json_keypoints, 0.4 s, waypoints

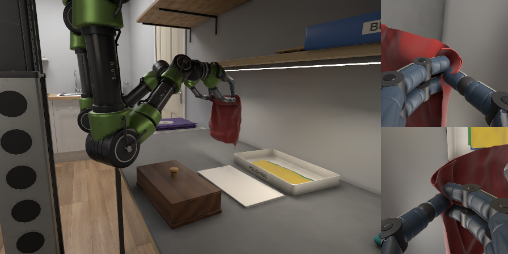R 554 -81 1083, 75 -2 -66, -66 2 -75, 0, tips 0 -4 144, 12 7 146, -12 6 147. L 559 93 1078, 74 -2 -67, 67 -2 74, 0, tips 0 7 144, 12 -4 146, -12 -4 146. Base. Camera 6 -810 1147, 45 87 -20, 89 -45 1
{"right": {"points": [464.4, -78.7, 1163.2, 560.7, -81.6, 1090.9, 547.4, -81.1, 1076.0], "thumb": [0.0, -3.7, 144.0], "index": [11.5, 7.0, 145.5], "middle": [-11.5, 6.0, 146.8]}, "left": {"points": [469.8, 95.5, 1158.4, 565.3, 92.5, 1085.1, 551.9, 92.9, 1070.3], "thumb": [0.0, 7.1, 143.9], "index": [11.5, -3.7, 146.1], "middle": [-11.5, -3.9, 145.8]}, "base": [0.0, 0.0, 0.000]}

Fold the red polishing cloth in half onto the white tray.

{"right": {"points": [464.1, -79.7, 1162.6, 560.2, -82.7, 1090.1, 546.8, -82.2, 1075.2], "thumb": [0.0, 17.7, 131.3], "index": [11.5, -9.4, 138.0], "middle": [-11.5, -14.2, 136.3]}, "left": {"points": [469.4, 96.1, 1158.1, 564.8, 93.3, 1084.6, 551.3, 93.7, 1069.8], "thumb": [0.0, -14.0, 131.9], "index": [11.5, 13.9, 136.6], "middle": [-11.5, 13.1, 136.6]}, "base": [0.4, -114.6, -0.001]}
